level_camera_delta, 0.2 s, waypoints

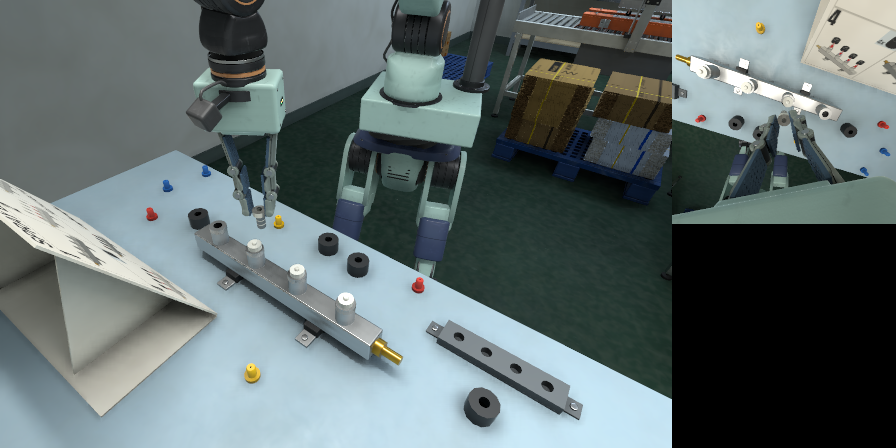R -108 326 450, 1 100 0, -100 1 3, 20. Base. Camera 496, 2 63 77, 100 -3 0

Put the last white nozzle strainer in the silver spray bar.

R455503522499500501480 B500500500
